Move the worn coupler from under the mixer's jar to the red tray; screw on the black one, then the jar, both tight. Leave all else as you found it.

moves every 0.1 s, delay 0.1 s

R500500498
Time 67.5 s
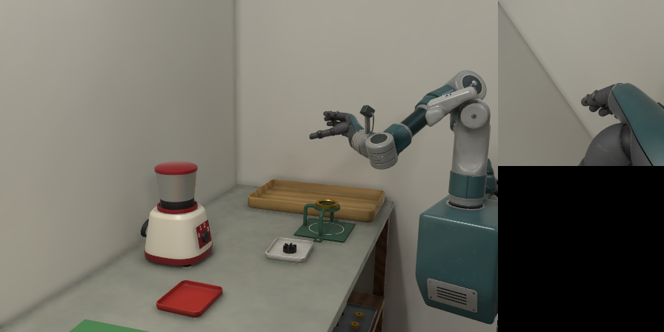C513 R549557616413509548542464583096t515488623i521606624m504606625r487607622l472604602e642534613

R500498498
R500495498e501496501
R501491499e501491501
R500487499e500487501
R500483498e500483501
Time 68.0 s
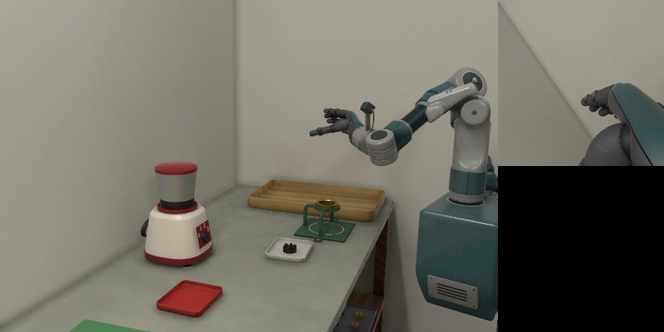C513 R549554616413509548542464583096t515488623i521606624m504606625r487607622l472604602e642533613

R500478498e501480501
R500475498e502479501
R500473498e503479500
R500475498e503480500
R501479499e501481501
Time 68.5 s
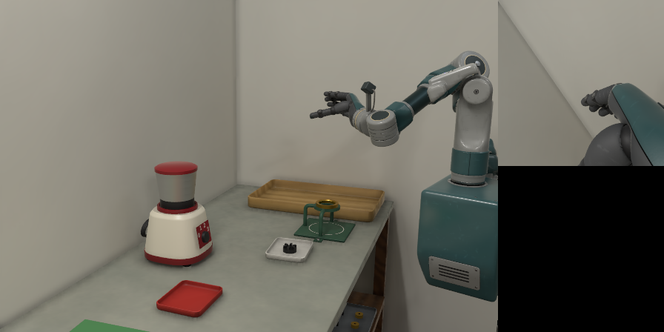C513 R549541616413509548542464583096t515488623i521606624m504606625r487607622l472604602e643522613

R500479499e501480501
R500480498e500480501
R500479498e500480501
R500479498e501480501
R500479498e501480501
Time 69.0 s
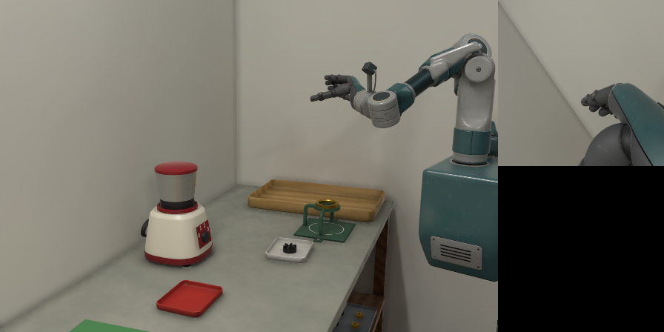C513 R549530616413509548542464583096t515488623i521606624m504606625r487607622l472604602e643511613

R500480498e500480501
R500479498e501480501
R501479499e501480501
R501478498e501479501
R500479498e500479501
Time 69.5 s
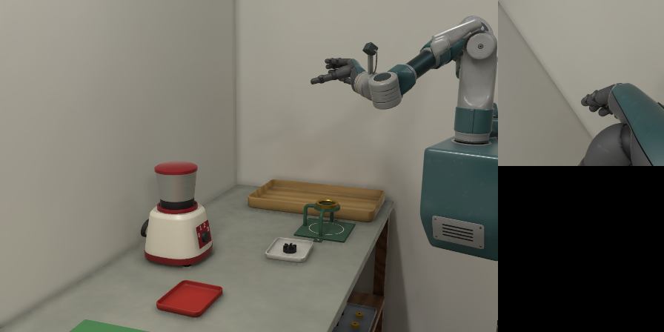C513 R549519616413509548542464583096t515488623i521606624m504606625r487607622l472604602e643500613

R500479498e500480500
R500480498e500480501
R500480498e500480501
R500479498e501480501
R500479498e501480501
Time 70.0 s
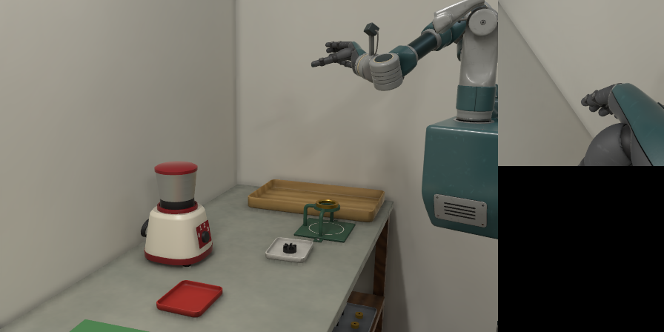C513 R549508616413509548542464583096t515488623i521606624m504606625r487607622l472604602e643488613

R501478498e501480501
R500478498e501479501
R500479498e501479501
R500479498e501480501
R500480498e501480501
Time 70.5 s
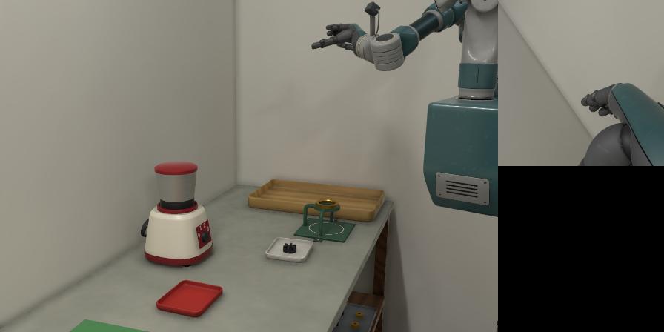C513 R549496616413509548542464583096t515488623i521606624m504606625r487607622l472604602e643477613

R500480498e500480501
R500483498e499480501
R500487498e498482501
R500491498e499488502
R501495498
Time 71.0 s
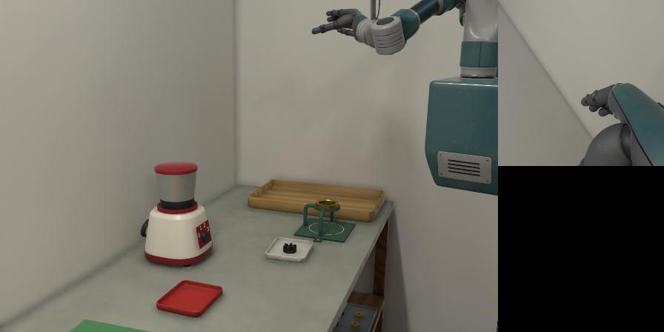C513 R549487616413509548542464583096t515488623i521606624m504606625r487607622l472604602e642466613

hold
hold
R500498498
hold
hold
B500500503
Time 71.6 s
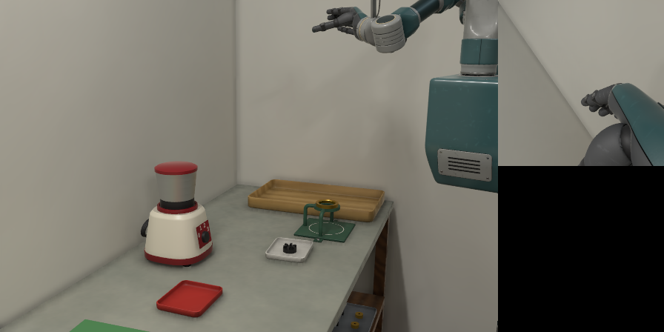C513 R549487616413509548542464583096t515488623i521606624m504606625r487607622l472604602e642465613

B501501511
B501502521
B502502531
B502503541
B503504550
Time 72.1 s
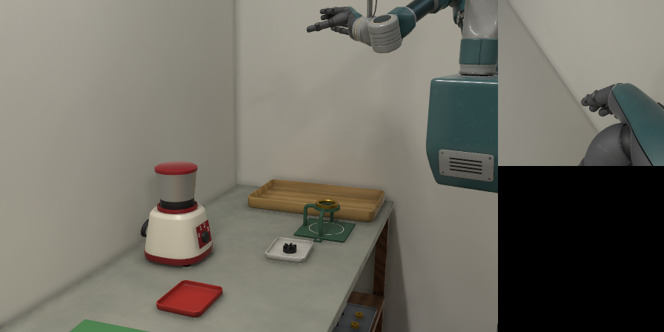C513 R543487611410509543537464585096t515488623i521606624m504606625r487607622l472604602e636465613

B504505557
B504505563
B504505569
B504505574
B504506578
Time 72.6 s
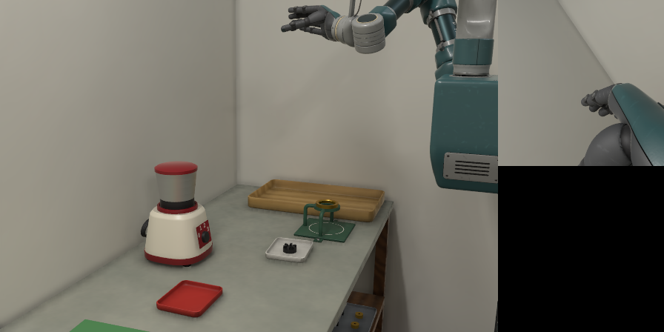C513 R522487590403509522518464591096t515488623i521606624m504606625r487607622l472604602e613465612

B504506580
B505506580
B505506580
B505506578
B504506575
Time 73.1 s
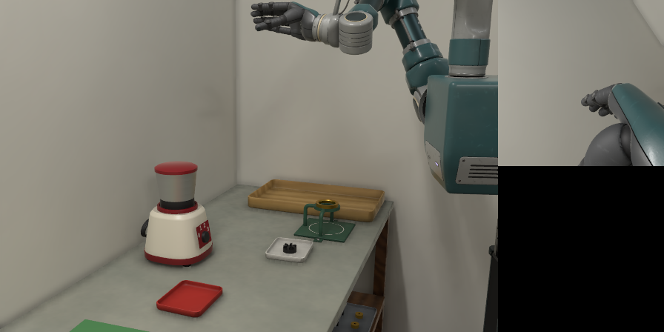C513 R504487554401509492490464593096t515488623i521606624m504606625r487607622l472604602e584465602

B504506571
B504505566
B504505559
B503504552
B502503544
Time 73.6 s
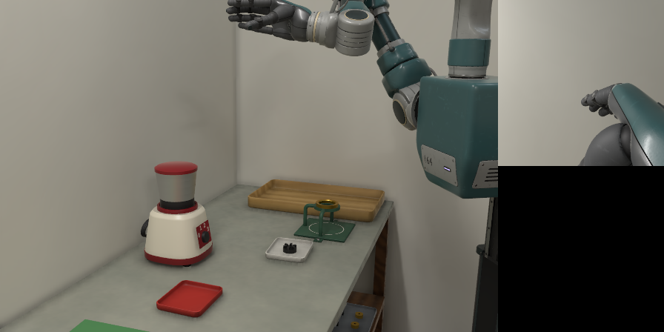C513 R497487519406509467466464587096t515488623i521606624m504606625r487607622l472604602e562465587

B502502535
B502502525
B501501515
hold
hold
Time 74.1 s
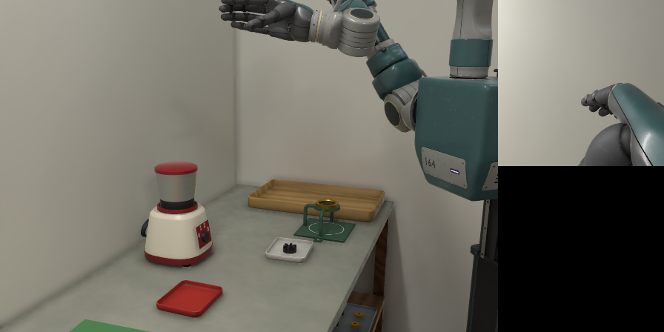C513 R496487503411509456456464582096t515488623i521606624m504606625r487607622l472604602e553465578

B500500500
Rt500499499i500502499
Rt500492497i500509496m500505498r500502499
Rt499485492i500515491m500514492r500509495l499505497
Rt501480487i500521485m500516489r500515490l499511492
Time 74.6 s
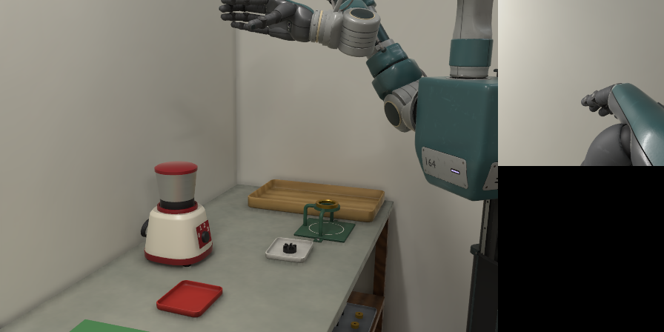C513 R497487503411509456456464582096t515486622i521607624m504608625r487607621l472604602e553465578

Rt500484488i500515488m500515488r500517488l498517485
Ri500510491l499513488
Rt500496495m500507494r500508493
Rr500505495l499504495
Rr500504497l499503496
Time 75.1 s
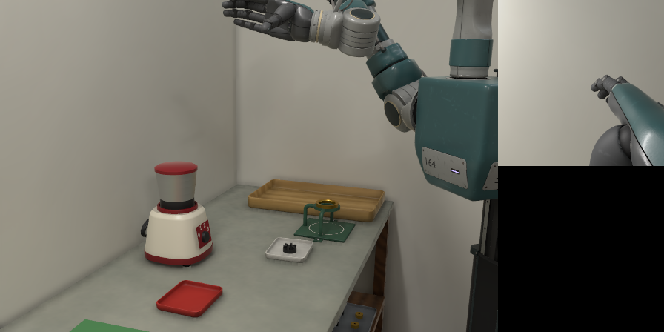C513 R497487503411509456456464582096t515464608i521629608m504628610r487627608l470622587e553465578

R500503502500502498500m500501499
R497507508501506496500
R493513514502511492500
R489518520502515489500
R486522524502519486500
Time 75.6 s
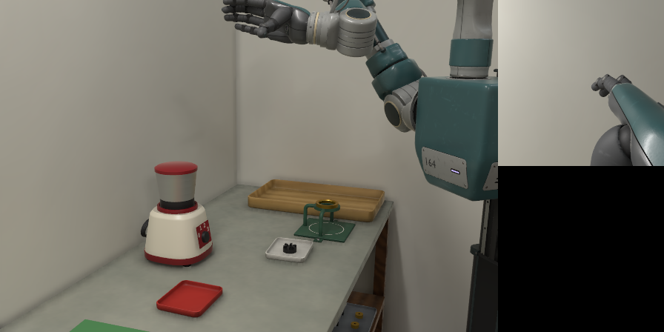C513 R494490507408515464461465585096t516464606i521629607m504630608r487631605l470623586e552465577

R484525527501521485500
R484526528500521484500
R484525528499521484500
R483525529497521484500e486508497
R483525528496521485500
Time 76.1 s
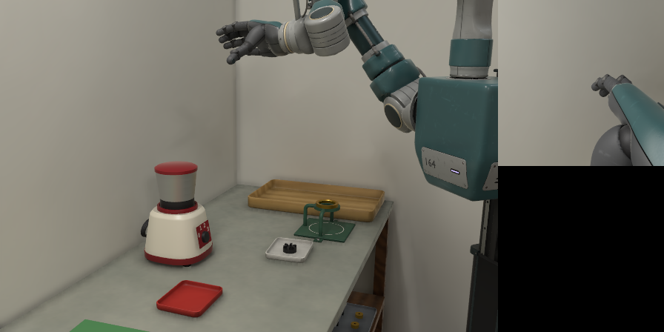C513 R485505523409542499486472595096t516464606i521629607m504630608r487631605l470623586e545468574

R483526529496521485500
R482526529495521485500e484513499
R482526530494521486500e486512499
R482525530493521487500e486513499
R482525530492521487500e485515501
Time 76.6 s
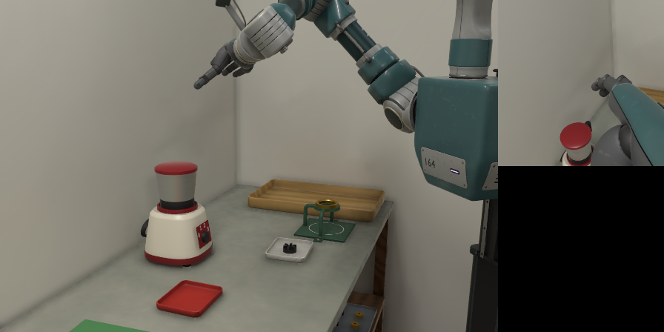C513 R475520540430567526517481597096t516464606i521629607m504630608r487631605l470623586e537474573

R482526531491521487500e484517502
R482526531490521488500e483518502
R482526531489520489500e483520502
R482526531488520490500e483522502
R482526532488521491500e482524500
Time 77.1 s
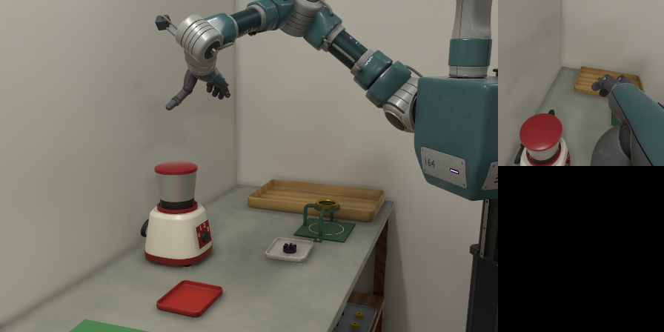C513 R465535557461586534550489586096t516464606i521629607m504630608r487631605l470623586e528483573

R482526533487521492500e481526498
R483527533487520493500e481528496
R484528532488518495500e481531495
R485529529490515496500e481534493
R487529526492512497500e482535492
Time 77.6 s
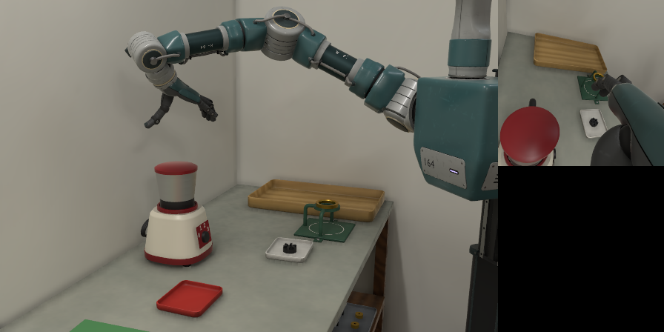C513 R455551575487597521578497563096t516464606i521629607m504630608r487631605l470623586e519497572

R490527521494509499500
R493524516497505500500
R495520512499502500500
R498513507
R501505502500500500500
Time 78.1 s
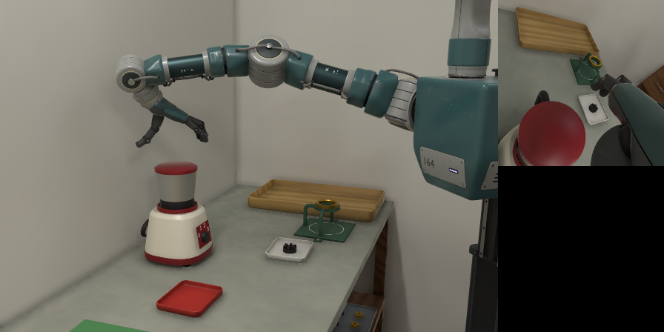C513 R448566585493599512586500551096t516464606i521629607m504630608r487631605l470623586e512512569

hold
hold
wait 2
R503499499
R505499499
hold
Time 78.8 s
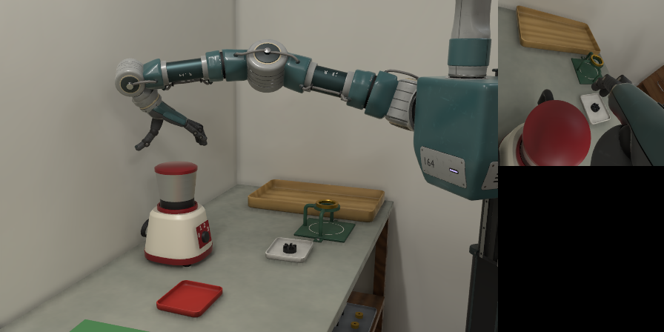C513 R448567586493599512586500551096t516464606i521629607m504630608r487631605l470623586e511514569

hold
hold
hold
R502505504t500504504i500495504m500496504r500495504l501497503e499512503
R501512510t500505505m500495505r500494505e498519506
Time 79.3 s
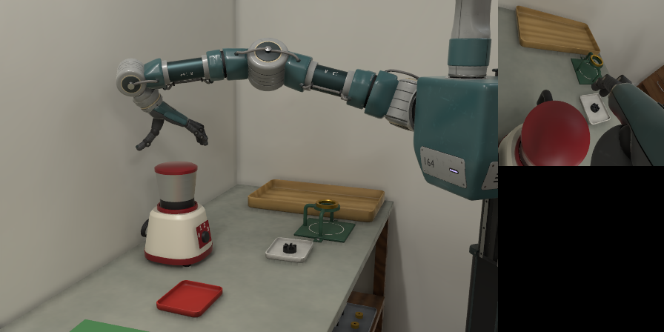C513 R448567586493599512586500551096t516464606i521629607m504630608r487631605l470623586e512513570

R501518514i500495504m500495504e497521505
R501519512499500501500i500499500m500499500e498518505
R502519507t500507504i500496503m500498501e497517504
R503517502t499501501i500501499m500501500e497515502
R503515499t500505502i500498501m500498501e497514500
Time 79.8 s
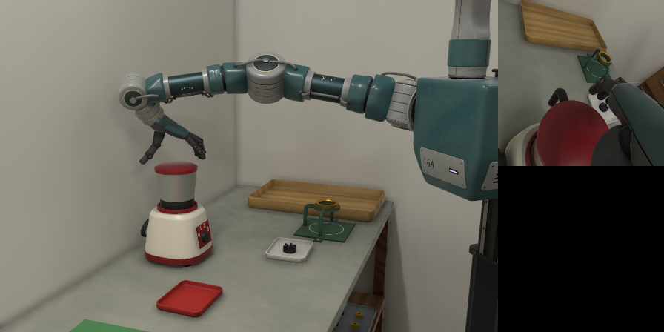C513 R447577592493599511586501551096t515471613i521623613m504625613r487625610l471618592e511521574

R503513499t500497499i500501500m500500501
R503511499t500501501i500499501m500499501
R503508499t500506504i500497502m500498501
Rt500498499i500501500m501500500
Rm500501499
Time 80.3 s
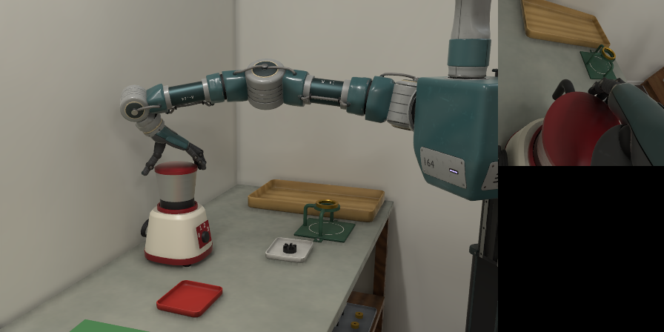C513 R447583592493599511586501551096t515475615i521621613m504623614r487625610l471618592e511525575

Rm500501500
hold
Rt492501500i501495504m500496505r499496505
Rt488510506m500492505r499490506
Rt490519509i501487506m499487504r499487506
Rt490518507i501494504m499488504r498487505
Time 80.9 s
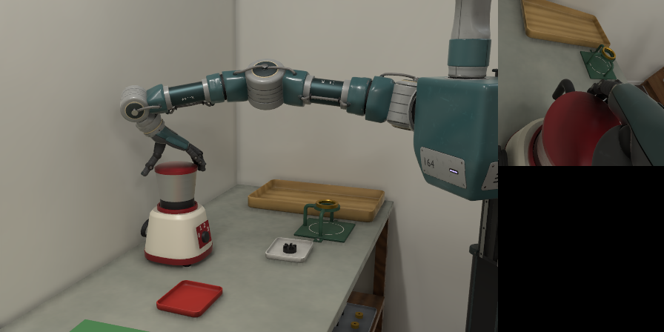C513 R447583592492599511586501551096t508472614i522621615m504621617r487621614l471618592e511525575

Rt495524506i500495504m500495505r498487504
R501500498t499530504i500495503m501495504r499487503
Rt501535504i499487505m501487503r499486503
Rt499535502m500486502r499486503
Rt498533502
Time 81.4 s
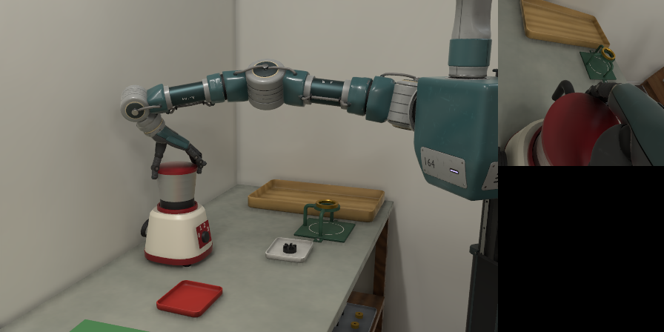C513 R448583592493599512586500550096t501493622i523617618m504614621r484609618l471618592e511525575

R501500498500500500500i499488505m500488502r500488503
hold
hold
R502500497500496501500t500533503
R502500497500491501500
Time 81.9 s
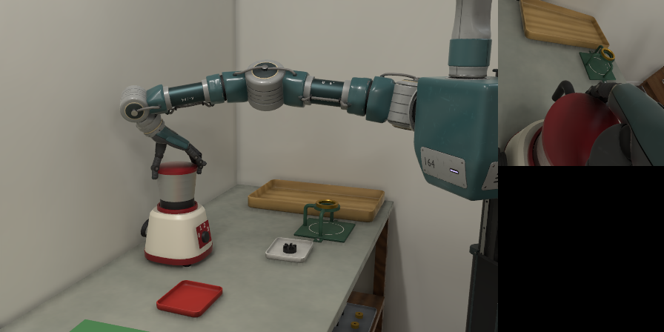C513 R448583592493599512587500550096t500493621i523617618m503614621r483609618l471618592e511526574

R502500497499485500500
R501500497499480500500
R501501497500473500500
R501501497500468500500e514491527
R501501497499472500500
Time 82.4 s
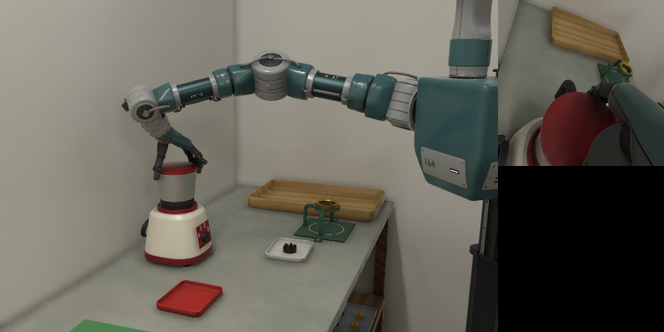C513 R448583591490599510569500572096t506493623i521618618m502614621r482607618l470618592e515519583

R501501497499480500500
R501501497500484500500
R502501496500484500500
R502501496500485500500e508504514
R502501497500483500500e509506516
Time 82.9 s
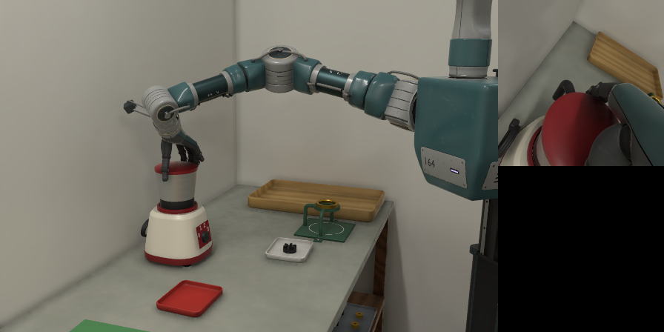C513 R448583591487599505538500592096t502493622i522618618m503614621r483608618l470618591e520517593

R503501496499474500500
R504501496499464500500e522509532
R504501496500459500500e528513536
R504501496500458500500e530517535
R504501496499462500500e529516530
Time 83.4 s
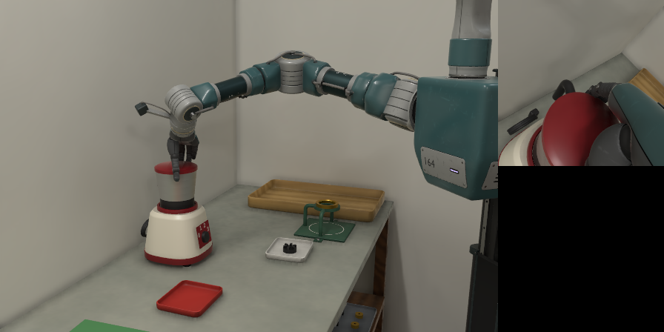C513 R449583590486599498487500599096t501493622i522618618m503614621r483608618l470618591e530520607

R504500496499468500500
R504499496500474500500
R503498496500481500500
R503498497499489500500
hold
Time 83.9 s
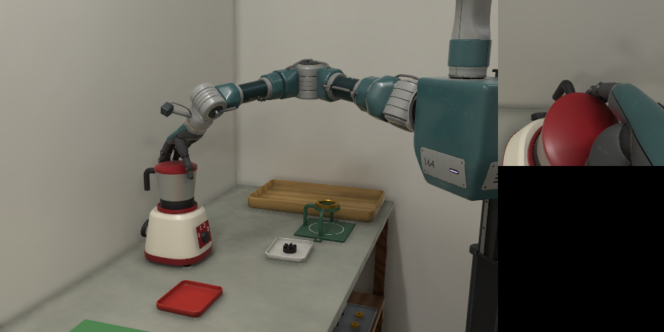C513 R450582589488599492438499579096t500493622i522618618m503614621r483609618l470619591e542526618

hold
hold
R502488498499500500500
R504477496498500501500
R511470485
